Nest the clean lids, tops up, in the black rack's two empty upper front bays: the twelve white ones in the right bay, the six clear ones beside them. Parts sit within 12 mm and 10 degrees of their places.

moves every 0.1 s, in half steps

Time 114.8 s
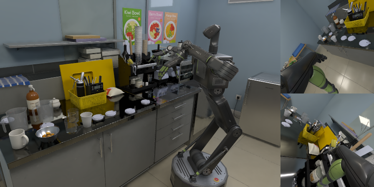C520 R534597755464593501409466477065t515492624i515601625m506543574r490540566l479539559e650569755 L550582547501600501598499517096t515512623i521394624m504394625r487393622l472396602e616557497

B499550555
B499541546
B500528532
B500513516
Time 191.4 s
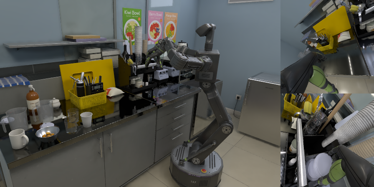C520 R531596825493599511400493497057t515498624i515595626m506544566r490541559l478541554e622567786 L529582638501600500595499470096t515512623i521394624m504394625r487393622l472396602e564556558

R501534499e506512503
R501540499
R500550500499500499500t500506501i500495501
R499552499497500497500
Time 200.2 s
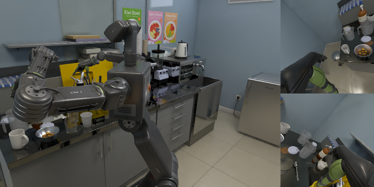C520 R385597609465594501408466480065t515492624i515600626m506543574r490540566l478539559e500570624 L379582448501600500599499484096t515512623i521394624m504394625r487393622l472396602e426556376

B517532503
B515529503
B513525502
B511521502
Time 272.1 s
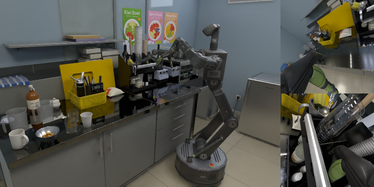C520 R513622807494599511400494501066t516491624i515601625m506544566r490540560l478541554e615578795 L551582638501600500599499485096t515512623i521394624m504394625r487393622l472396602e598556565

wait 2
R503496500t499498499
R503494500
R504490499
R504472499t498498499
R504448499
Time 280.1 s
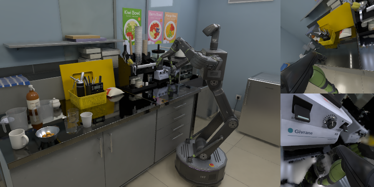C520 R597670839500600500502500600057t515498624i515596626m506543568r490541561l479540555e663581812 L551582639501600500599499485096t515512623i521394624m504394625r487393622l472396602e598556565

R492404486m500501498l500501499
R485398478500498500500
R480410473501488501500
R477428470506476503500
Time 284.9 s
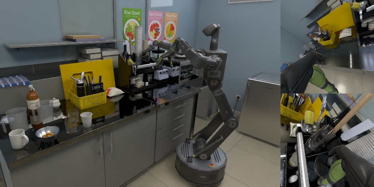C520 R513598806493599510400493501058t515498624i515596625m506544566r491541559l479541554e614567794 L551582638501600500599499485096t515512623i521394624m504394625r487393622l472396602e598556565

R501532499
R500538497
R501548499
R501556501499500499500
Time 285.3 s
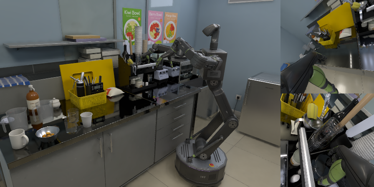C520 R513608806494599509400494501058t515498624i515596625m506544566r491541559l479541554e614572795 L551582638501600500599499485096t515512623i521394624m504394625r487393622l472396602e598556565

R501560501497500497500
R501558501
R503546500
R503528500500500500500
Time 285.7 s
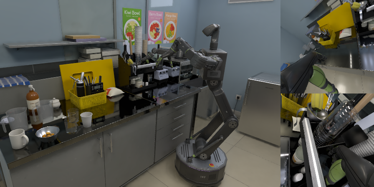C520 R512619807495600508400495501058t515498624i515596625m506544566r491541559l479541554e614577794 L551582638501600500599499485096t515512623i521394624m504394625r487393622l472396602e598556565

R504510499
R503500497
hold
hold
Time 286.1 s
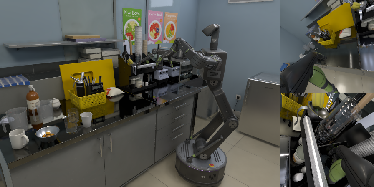C520 R513620807495600508400495501058t515498624i515596625m506544566r491541559l479541554e614578794 L551582638501600500599499485096t515512623i521394624m504394625r487393622l472396602e598556565

hold
Rt501504501i500497501
Rt500501500i500499500
Rt500498500i500502500
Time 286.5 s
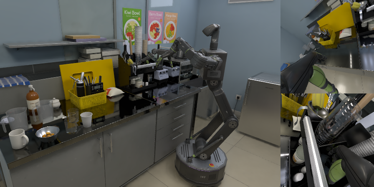C520 R512620807496600508400495501059t515497624i515597625m506544566r491541559l479541554e614578794 L551582638501600500599499485096t515512623i521394624m504394625r487393622l472396602e598556565

Rt500496500i500504500
Rt500496500i500504500
R501496499t500497500m500500502r500500501l500500501
Rm500499504r500499503l500498503
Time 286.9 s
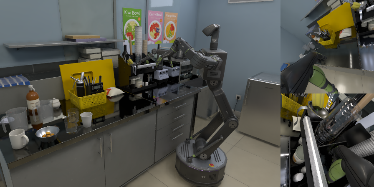C520 R512620807496600508400495501066t515492624i515602625m506544567r491541560l478541555e614578794 L551582638501600500599499485096t515512623i521394624m504394625r487393622l472396602e598556565

Rm500499505r500498503
Rm500500505r500498503l501499503
R504496499m500500504r500500502
R504488499r500500502l500500502
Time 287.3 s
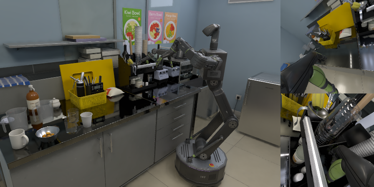C520 R512620807496600508400495501066t515492624i515602625m506544573r491540564l479539558e614578794 L551582638501600500599499485096t515512623i521394624m504394625r487393622l472396602e598556565

R503474500e494482497
R501450499r499500502
R503424497l500500501
R507406493
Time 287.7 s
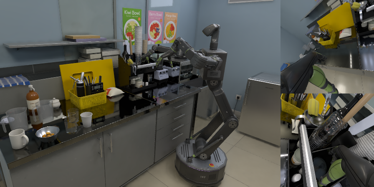C520 R512608807495600508400495501066t515492624i515602625m506543574r490540566l478539559e613573794 L551582638501600500599499485096t515512623i521394624m504394625r487393622l472396602e598556565

R515400486499500501500
R528422474500498506500
R545462460501496513500
R557490449500496517500e576516552
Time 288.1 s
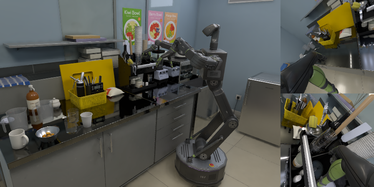C520 R519595800489599509401489500066t515492624i515602625m506543574r490540566l478539560e620569799 L551582638501600500599499485096t515512623i521394624m504394625r487393622l472396602e598556565

R567502440499496520500e584516548
R574506430501494521500
R577510424499492520500
R573510426499492520500
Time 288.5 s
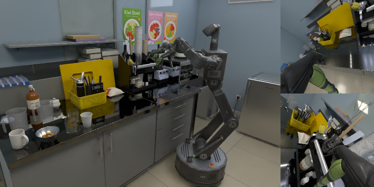C520 R534596786473596508404473495066t515492624i515602625m506543574r490540566l478539560e639572808 L552582638501600500599499485096t515512623i521394624m504394625r487393622l472396602e598556565

R555506442498494516500
R538504461498496510500
R520502481500498506500
hold
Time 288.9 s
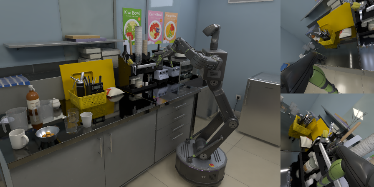C520 R540597779466594507406466493066t515492624i515602625m506543574r490540566l478539560e648573811 L551582638501600500599499485096t515512623i521394624m504394625r487393622l472396602e598556565

R501498499
hold
hold
hold
B497500497
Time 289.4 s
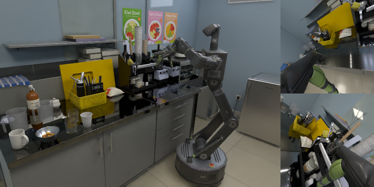C520 R540597779466594507406466493066t515492624i515602625m506543574r490540566l478539560e648573811 L551582638501600500599499485096t515512623i521394624m504394625r487393622l472396602e598556565

B486501488
B471504474
B459506463
B454506458
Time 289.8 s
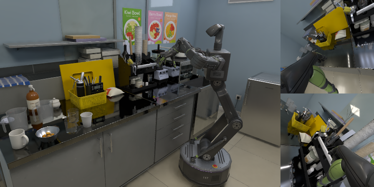C520 R562597785467594510406467501066t515492624i515602625m506543574r490540566l478539560e668573809 L561582644501600500597499476096t515512623i521394624m504394625r487393622l472396602e601556566

B457505463
B470504474
R482508501499500499500 B487502488
hold
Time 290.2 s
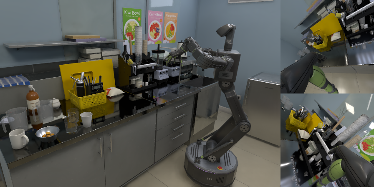C520 R582596788466593512407465507066t515492624i515602625m506543574r490540566l478539560e691574804 L572581647500600500595500470096t515512623i521394624m504394625r487393622l472396602e605556568

hold
hold
hold
hold
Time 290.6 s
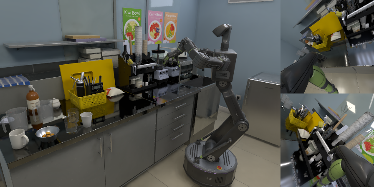C520 R578598789467594512406466508066t515492624i515602625m506543574r490540566l478539560e690573804 L569582648501600500595499470096t515512623i521394624m504394625r487393622l472396602e604556568

hold
hold
hold
hold
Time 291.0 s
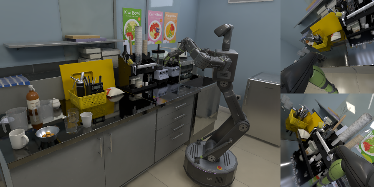C520 R579597788467594512406466507066t515492624i515602625m506543574r490540566l478539560e690574804 L569582648501600500595499470096t515512623i521394624m504394625r487393622l472396602e605556568

R509506495t500496499i500504499 L501498499
R523518489500500497500
R539542483500500492500
R547562477499500487500
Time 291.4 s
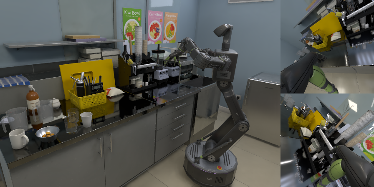C520 R585604786471595512405470508070t515488623i515604624m506543574r490540566l478539560e693574805 L570582648500600500595500470096t515512623i521394624m504394625r487393622l472396602e605556568

R550574475499502487500
R552580473499502487500
R555580473499500487500
R556578472499500487500
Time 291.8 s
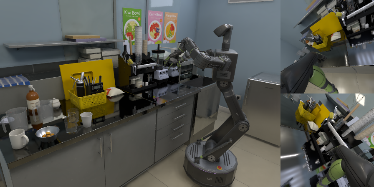C520 R596622780480597511403479508070t515488623i515604624m506543574r490540566l478539560e700576804 L569582648501600500595499470096t515512623i521394624m504394625r487393622l472396602e605556568

R556578472498500486500
R555578473498500486500
R555580473499500487500
R555580473500502486500
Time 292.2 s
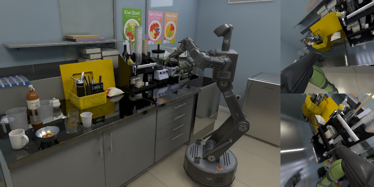C520 R609640775490599510401489509070t515488623i515604624m506543574r490540566l478539560e704578804 L569582648501600500595499470096t515512623i521394624m504394625r487393622l472396602e605556568

R555580473500502486500
R553580472499500487500
R546580476497500489500
R539578480499500490500
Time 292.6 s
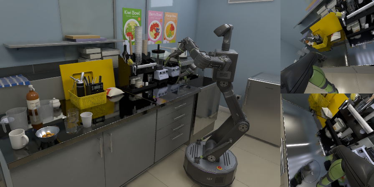C520 R619657769499600509400498510070t515488623i515604624m506543574r490540566l478539560e704582803 L569582648501600500595499470096t515512623i521394624m504394625r487393622l472396602e605556568

R524560488500500494500e487516498
R511538495
R501516499
hold
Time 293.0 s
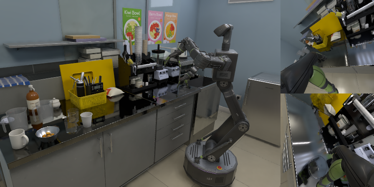C520 R622665768501600509400500510070t515488623i515604624m506543574r490540566l478539560e702584803 L569582648501600500595499470096t515512623i521394624m504394625r487393622l472396602e605556568

hold
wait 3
R500496500
hold
hold
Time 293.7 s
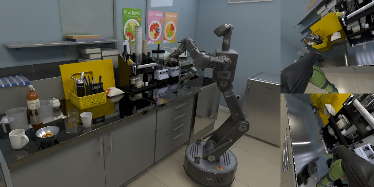C520 R621665768501600509400500510070t515488623i515604624m506543574r490540566l478539560e702584803 L569582648501600500595499470096t515512623i521394624m504394625r487393622l472396602e605556568

hold
R503512497
R503526497
R503538497
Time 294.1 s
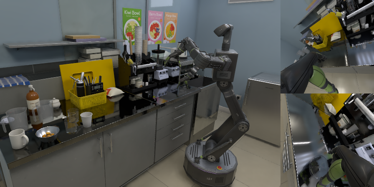C520 R622669768501600509400500510070t515488623i515604624m506543574r490540566l478539560e702586803 L569582648501600500595499470096t515512623i521394624m504394625r487393622l472396602e605556568

R503544497
R503538497
R501528499
R501514501500502500500
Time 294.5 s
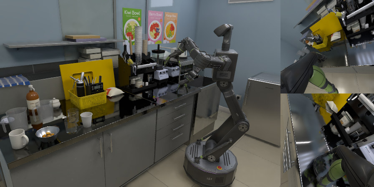C520 R622676768501600509400500510071t515488623i515604624m506543574r490540566l478539560e700590802 L569582648501600500595499470096t515512623i521394624m504394625r487393622l472396602e605556568

hold
R503500500
Ri500502499
Rt500507501i500495501
R503498500t500513501i500488501
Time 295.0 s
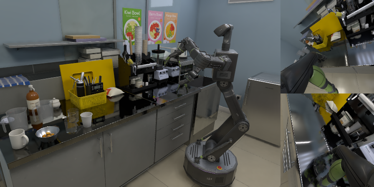C520 R622676768501600509401500510067t515490624i515601625m506543574r490540566l478539560e700590802 L569582648501600500595499470096t515512623i521394624m504394625r487393622l472396602e605556568

R503494500t500513501i500488501
Rt500507501i500490500
Ri500499501
Rt500506501i500496502m500500497r500501498l501500498
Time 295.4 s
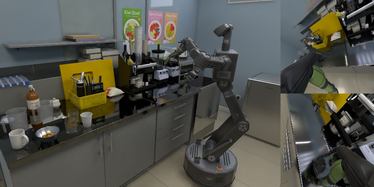C520 R622676768501600509401500510060t514496624i514598625m506543574r490540566l478539560e700590802 L569582648501600500595499470096t515512623i521394624m504394625r487393622l472396602e605556568

Rr500500497
R501496499t501507501i501493501m500500497l501500497
R501488499m500500497r500500497
R500474500m500500497r500500497l500500497
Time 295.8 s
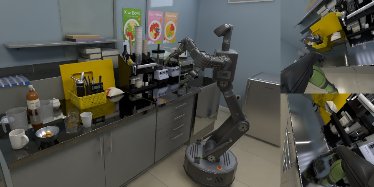C520 R622674768501600509401500510059t515497624i515597626m506544570r490540562l479539557e700590802 L569582648501600500595499470096t515512623i521394624m504394625r487393622l472396602e605556568

R499450501
R494430503t500507501m500500497r500501498l500501498
R484412507500498503500
R474404511501498507500
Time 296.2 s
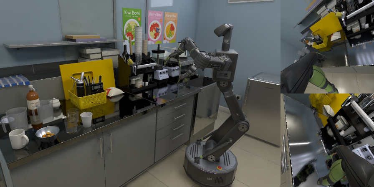C520 R619658769500600509400499510059t515497624i515597626m506544566r490540560l478540554e703583803 L569582648501600500595499470096t515512623i521394624m504394625r487393622l472396602e605556568

R464404517501500510500
R457410521501500513500r500501499
R451414524500498514500
R447416525501498513500
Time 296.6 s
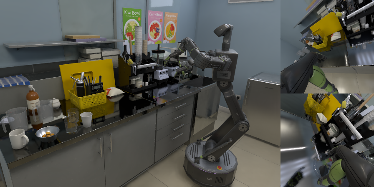C520 R609639774490599510401490509059t515497624i515597626m506544566r490541559l478540554e704578804 L569582648501600500595499470096t515512623i521394624m504394625r487393622l472396602e605556568

R445416527501500513500
R447416525501500516500
R448414527501500516500e480484502
R448414527502498514500
